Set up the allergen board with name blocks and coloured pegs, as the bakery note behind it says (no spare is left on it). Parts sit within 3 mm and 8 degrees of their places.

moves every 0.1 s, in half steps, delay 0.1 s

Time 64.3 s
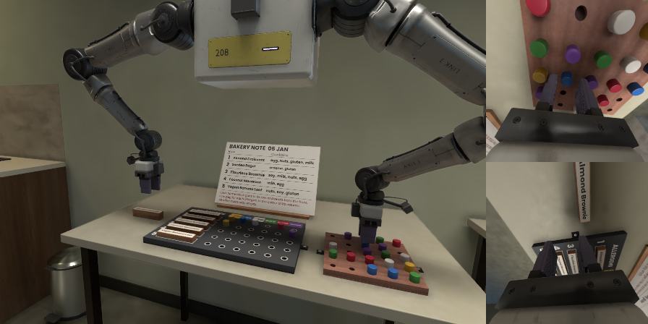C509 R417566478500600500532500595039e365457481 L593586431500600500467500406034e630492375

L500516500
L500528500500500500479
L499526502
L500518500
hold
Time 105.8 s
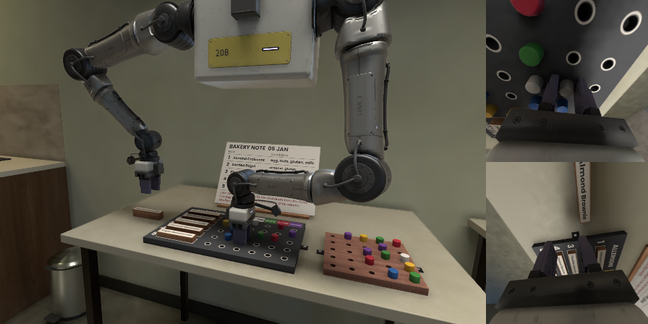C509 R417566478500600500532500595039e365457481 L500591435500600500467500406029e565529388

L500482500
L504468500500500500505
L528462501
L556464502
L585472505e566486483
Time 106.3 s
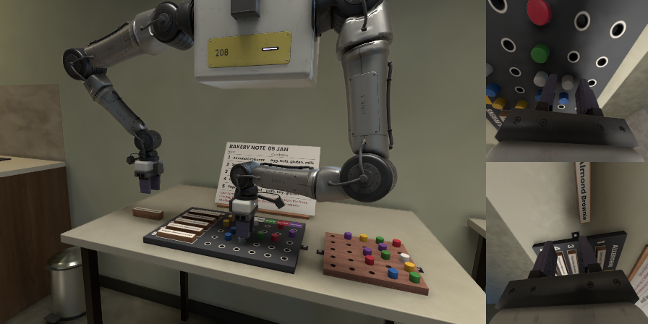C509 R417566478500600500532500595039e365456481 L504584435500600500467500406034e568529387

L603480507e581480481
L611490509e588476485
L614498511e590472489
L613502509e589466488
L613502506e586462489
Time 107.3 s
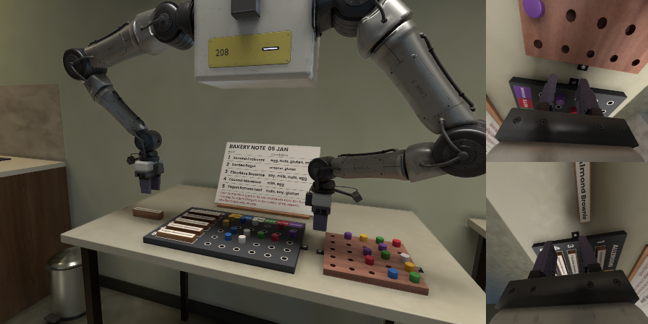C509 R417566478500600500532500595039e365456481 L563581440500600500467500406034e612511381

L612502508e565444499
L606504506e565442513
L597508508e555448514
L577518507
L548524503
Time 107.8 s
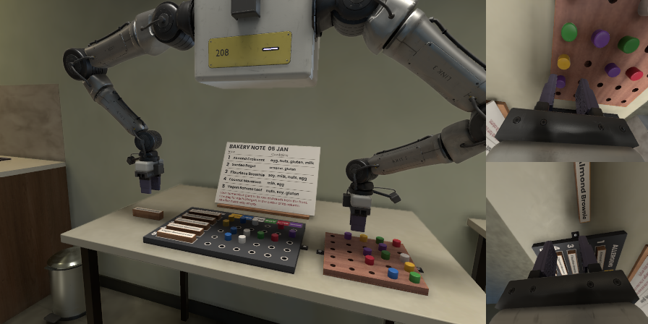C509 R417566478500600500532500595039e365456481 L592582442500600500467500406034e629496382

L521520501
L504512500
hold
hold
hold
L500514500
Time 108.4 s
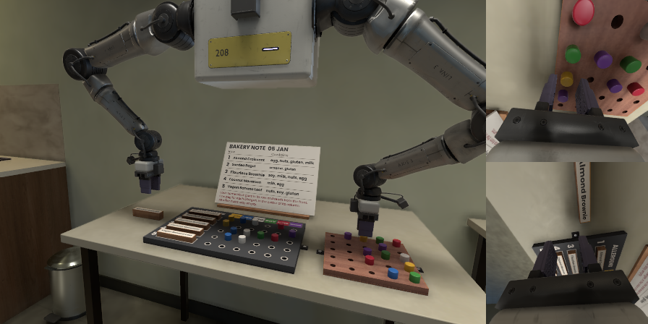C509 R417566478500600500532500595039e365456481 L596586442500600500467500406034e630495383

L500526500500500500479
L500526500
L500518500
hold
L500502500
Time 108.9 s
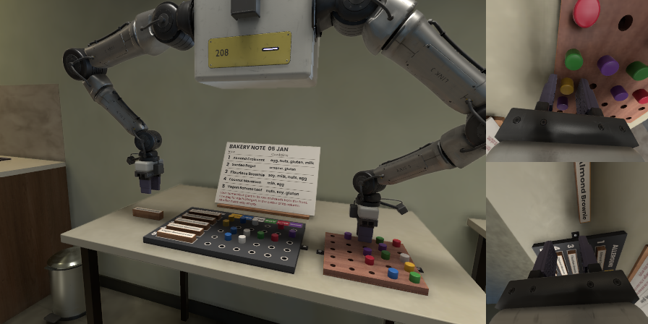C509 R417566478500600500532500595039e365457481 L597591442500600500467500406034e629497384

L500500500500500500476
hold
L500498500
L500482500
L497462501
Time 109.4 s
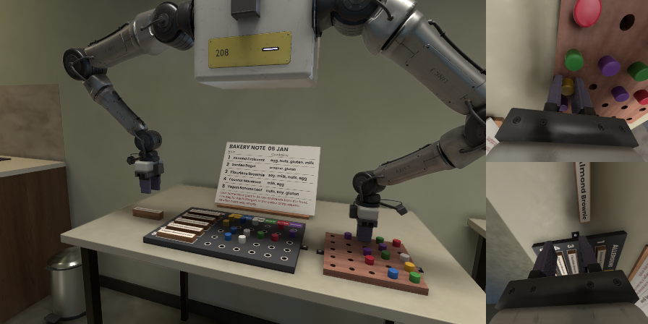C509 R417566478500600500532500595039e365457481 L596591442500600500467500406019e629497384

L482452498
L458450495e500494488
L426462493e480518490
L401474491e466538497
L391488492e454550501
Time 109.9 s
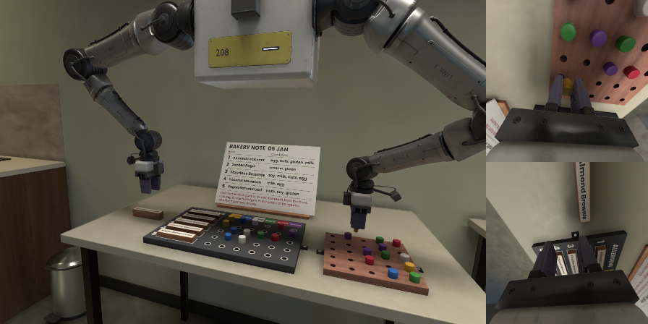C509 R417566478500600500532500595039e365456481 L587580441500600500467500406018e629496382

L391496492e444556502
L392500490e437556505
L392500490e432556506
L392502490e427554506
L389502491e424552508
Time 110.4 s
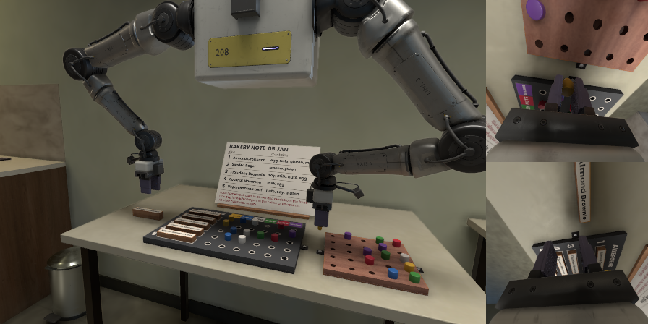C509 R417566478500600500532500595039e365457481 L558578439500600500467500406018e614510383

L391500492e421546508
L392500490e418542509
L392500490e415538510
L392500490e413534510
L392498490e411528509
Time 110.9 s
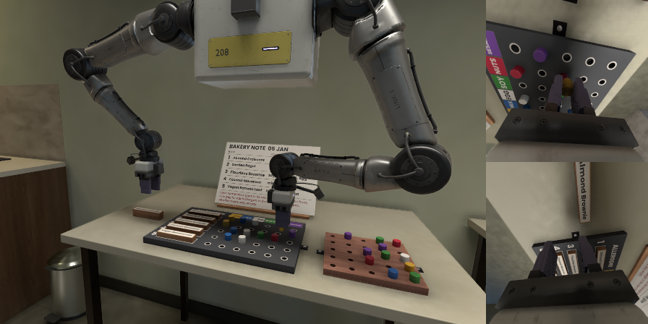C509 R417566478500600500532500595039e365457481 L528578436500600500467500406018e591523385

L392500490e410524511
L392500490e409518513
L391500492e409512513
L392498490e407508511
L394500491
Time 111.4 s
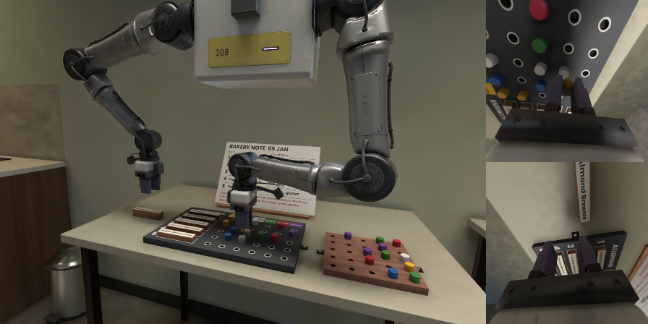C509 R417566478500600500532500595039e365456481 L498578433500600500467500406018e566529388

L407506493
L428516494
L454526494
L476532496
L491528499
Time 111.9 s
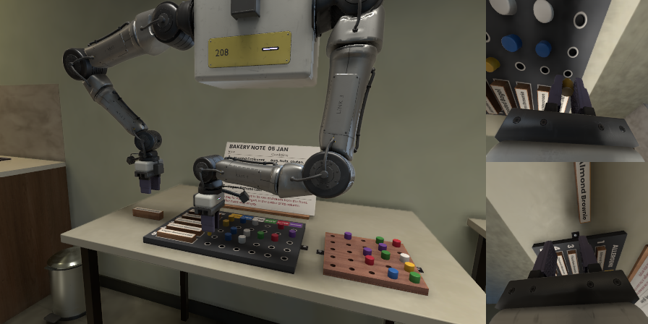C509 R417566478500600500532500595039e365457481 L476581431500600500467500406018e547529392

L497520501
L500516500
L500512500
L502512501
L502512501
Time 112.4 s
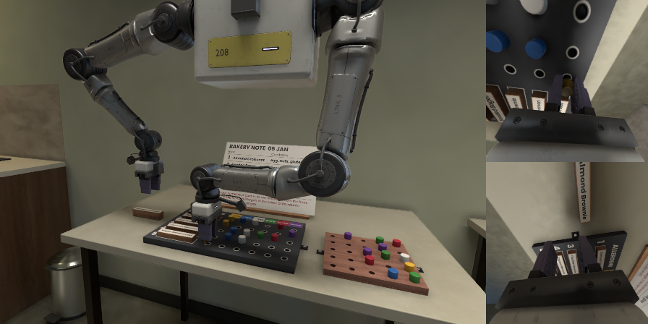C509 R417566478500600500532500595039e365457481 L474587431500600500467500406018e546529393

hold
L502510501
hold
hold
L502502501
L498488499
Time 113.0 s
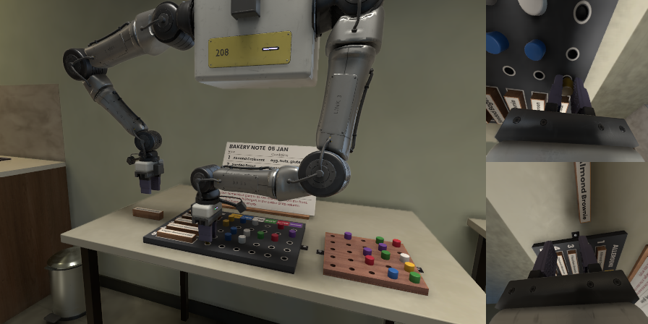C509 R417566478500600500532500595039e365457481 L475588431500600500467500406018e546529393

L498486499
L500492500
hold
hold
hold
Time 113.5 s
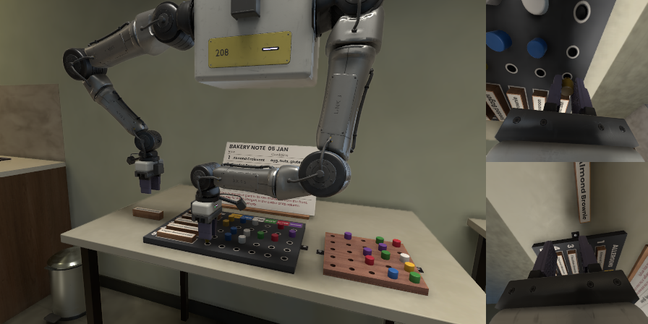C509 R417566478500600500532500595039e365456481 L475586431500600500467500406020e546529393

L500504500
L500510500
L500512500
L500512500
hold
L500502500
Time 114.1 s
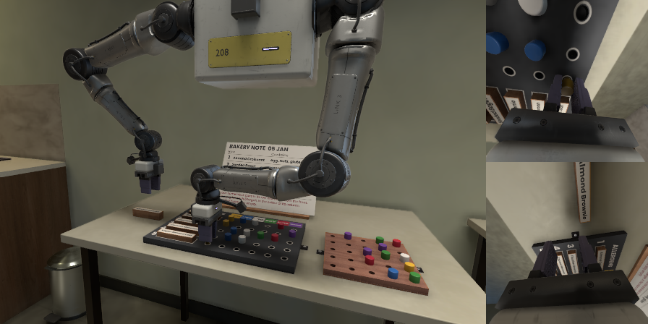C509 R417566478500600500532500595039e365456481 L475588431500600500467500406020e546529394

L500500500
hold
L500502500
L500506500
L500512500
L500512500
L500510500500500500510
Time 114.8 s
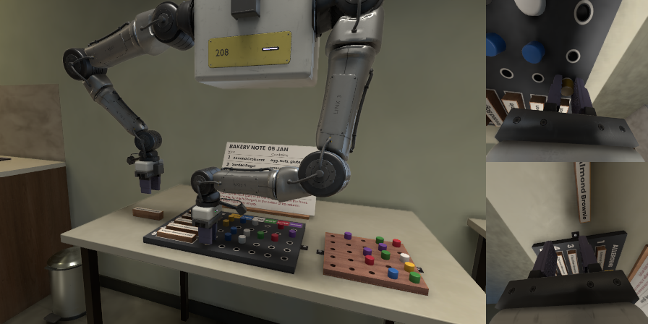C509 R417566478500600500532500595039e365457481 L475590431500600500467500406020e546529394

hold
hold
hold
hold
hold
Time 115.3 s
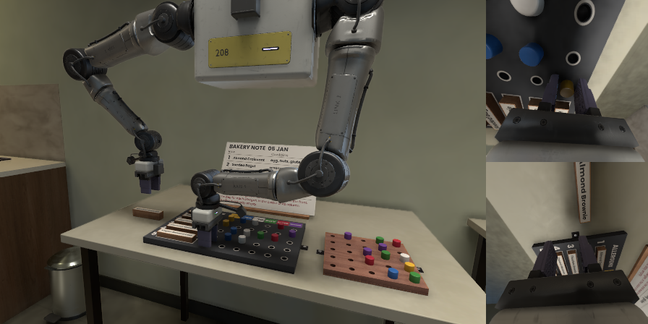C509 R417566478500600500532500595039e365457481 L475591431500600500467500406030e546529394

L500496500
L500482500
L503468499500500500504
L525462497e523500479
L552464493
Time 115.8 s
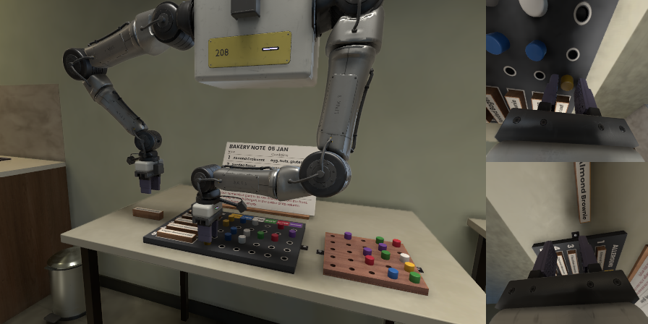C509 R417566478500600500532500595039e365456481 L475586431500600500467500406031e546529394

L579472489
L597480489
L607490488
L607498488
L606502487
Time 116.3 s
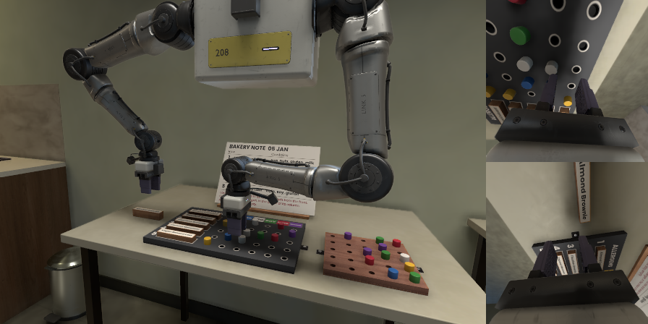C509 R417566478500600500532500595039e365456481 L499581428500600500467500406034e566529386

L606502487e592474471
L606502487e589470472
L606500487e591464477
L606500490e591458480
L605500489e588454481
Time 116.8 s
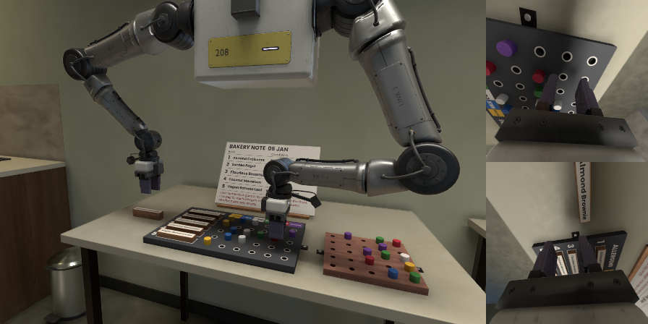C509 R417566478500600500532500595039e365456481 L528581425500600500467500406034e592521379

L604500486e586448484
L606500487e584444485
L605502489e578438486
L605502489e574436488
L606500487e570432491
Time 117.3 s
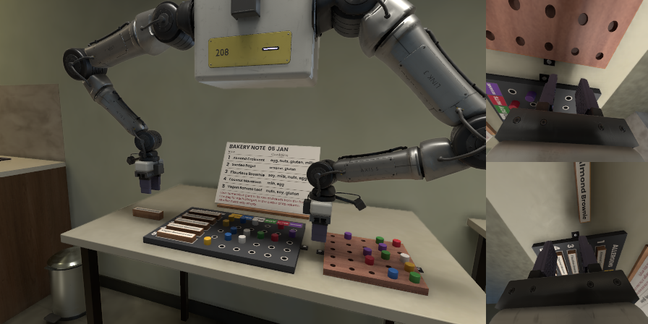C509 R417566478500600500532500595039e365456481 L557581421500600500467500406034e615506375

L606500487
L606500487
L603500488
L600504488
L593510489
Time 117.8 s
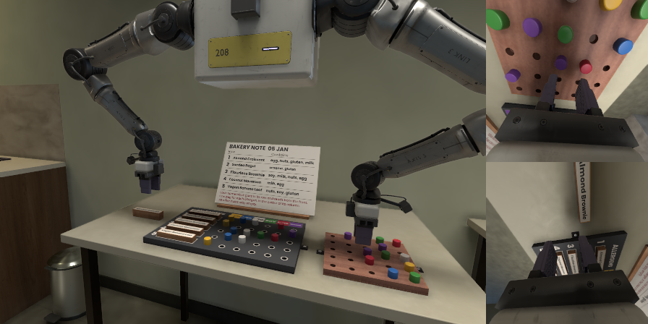C509 R417566478500600500532500595039e365456481 L586581418500600500467500406034e633487373

L569518492
L545524496
L521520497
L506510499
L498504499
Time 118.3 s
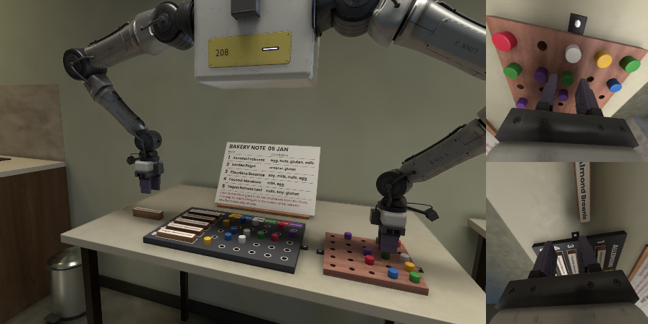C509 R417566478500600500532500595039e365456481 L600585416500600500467500406034e637480374

Le495504492
hold
hold
L501514503
L500526500500500500479
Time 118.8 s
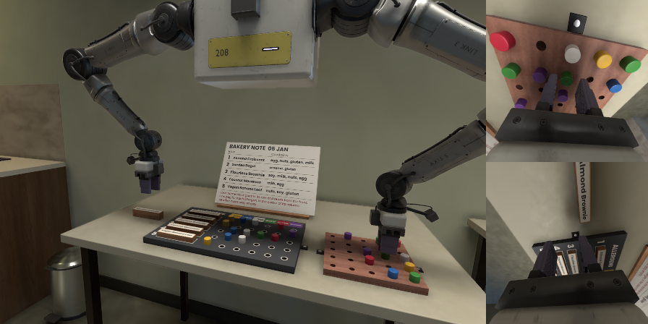C509 R417566478500600500532500595039e365457481 L600586416500600500467500406034e637481374

L498526499
L500518500
L502510501
hold
L500502500500500500490
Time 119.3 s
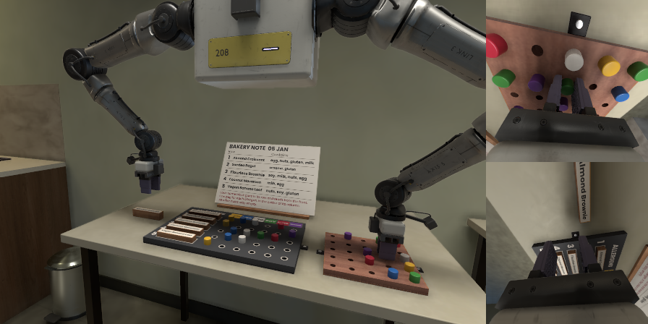C509 R417566478500600500532500595039e365456481 L600591416500600500467500406020e635484374

L500502500500500500490
L500498500500500500490
L500482500
L498462499
L483452501
L458452502
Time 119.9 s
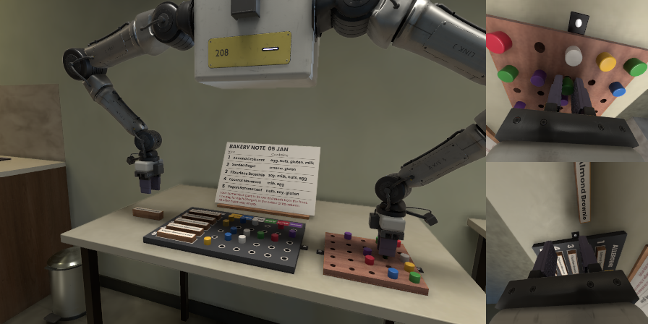C509 R417566478500600500532500595039e365457481 L600587416500600500467500406019e636482374

L430462502
L408474503e472538492
L398486503e458558492
L397496505e451566495
L397500505e444570498
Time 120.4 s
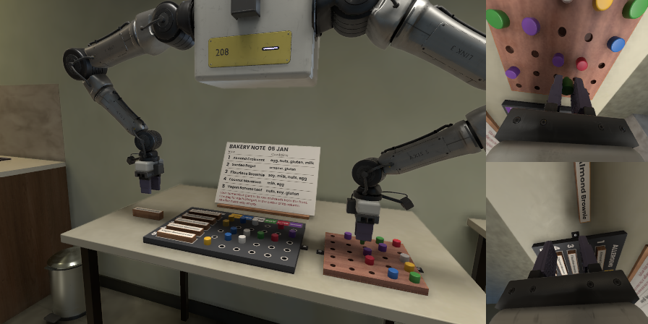C509 R417566478500600500532500595039e365456481 L580578417500600500467500406018e632487372

L397500505
L398500503
L398500503
L398500503e422562502
L397502505e417558504
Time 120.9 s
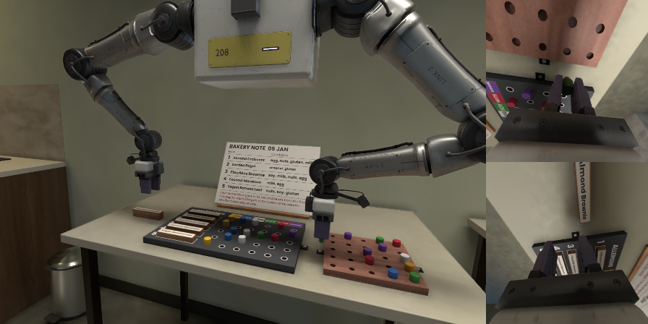C509 R417566478500600500532500595039e365457481 L552578418500600500467500406018e615506373

L398502503e415552507
L397500505e414548509
L398500503
L401500503
L412506503
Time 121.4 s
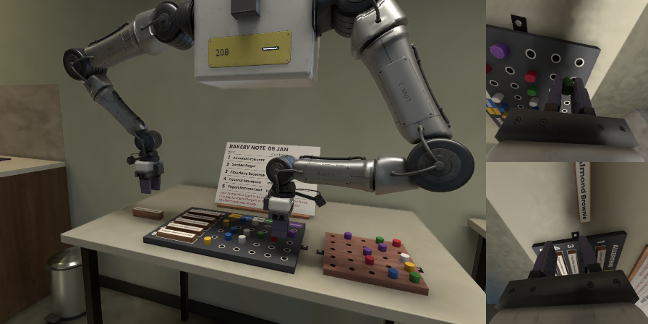C509 R417566478500600500532500595039e365457481 L524578419500600500467500406018e591520375

L431516503
L456530502
L477536502
L491528499
L498516499
